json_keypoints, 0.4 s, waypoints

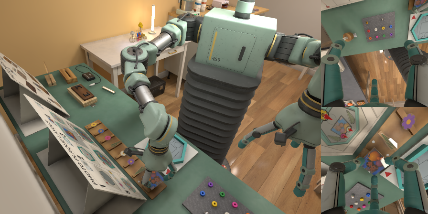R 598 -76 46, 0 0 -100, -99 14 0, 56, tips 0 -35 146, 32 18 146, -32 18 147. L 556 212 290, 0 0 -100, 0 -100 0, 142, tips 0 82 147, 71 -41 147, -71 -41 147. Base. Camera 948 60 654, -72 -29 -63, -43 90 8
{"right": {"points": [597.9, -76.2, 165.7, 635.9, -81.6, 45.8, 560.7, -71.1, 45.6], "thumb": [0.0, -34.7, 146.5], "index": [31.8, 17.7, 146.3], "middle": [-31.9, 18.2, 146.5]}, "left": {"points": [556.3, 212.1, 409.6, 556.0, 130.9, 289.7, 556.0, 293.0, 289.5], "thumb": [0.0, 82.0, 146.6], "index": [71.1, -41.0, 146.5], "middle": [-71.1, -41.1, 146.5]}, "base": [0.0, 0.0, 0.000]}

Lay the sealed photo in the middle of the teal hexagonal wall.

{"right": {"points": [521.4, -88.0, 182.3, 540.7, -111.9, 62.3, 503.6, -63.5, 62.2], "thumb": [0.0, -26.3, 144.6], "index": [20.7, 11.5, 143.2], "middle": [-20.3, 11.7, 143.4]}, "left": {"points": [555.6, 211.9, 410.1, 555.3, 130.8, 290.2, 555.3, 292.9, 290.0]}, "base": [0.1, 0.2, 0.000]}
